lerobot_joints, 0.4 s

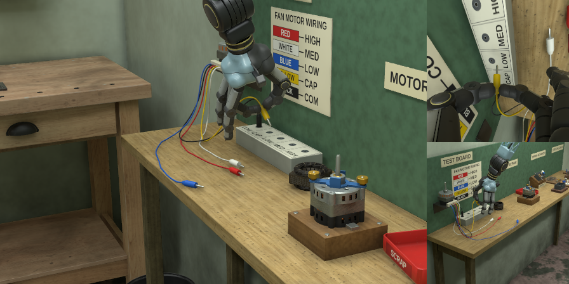R joints 39 71 27 94 -111 5 -77, 817 -182 114, 44 13 -89, -81 47 -34, 4, tips 0 -16 158, 30 95 176, 0 11 161, -30 95 176. Torso joints 845. Camera -238 -1357 522, 59 76 -29, 78 -62 -3
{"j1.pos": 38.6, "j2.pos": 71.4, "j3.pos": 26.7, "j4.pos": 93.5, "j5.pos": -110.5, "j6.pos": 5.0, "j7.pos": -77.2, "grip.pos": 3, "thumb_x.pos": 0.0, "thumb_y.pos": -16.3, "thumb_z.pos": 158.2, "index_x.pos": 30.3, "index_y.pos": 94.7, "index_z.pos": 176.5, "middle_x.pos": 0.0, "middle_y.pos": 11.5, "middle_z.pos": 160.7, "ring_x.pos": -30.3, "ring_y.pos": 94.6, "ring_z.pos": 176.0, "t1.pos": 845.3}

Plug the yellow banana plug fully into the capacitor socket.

{"j1.pos": 51.6, "j2.pos": 81.2, "j3.pos": 42.8, "j4.pos": 92.3, "j5.pos": -116.5, "j6.pos": 7.2, "j7.pos": -72.4, "grip.pos": 0, "thumb_x.pos": 0.0, "thumb_y.pos": -2.3, "thumb_z.pos": 149.0, "index_x.pos": 30.3, "index_y.pos": 94.8, "index_z.pos": 176.4, "middle_x.pos": 0.0, "middle_y.pos": -9.5, "middle_z.pos": 146.8, "ring_x.pos": -30.3, "ring_y.pos": 94.4, "ring_z.pos": 176.1, "t1.pos": 845.2}
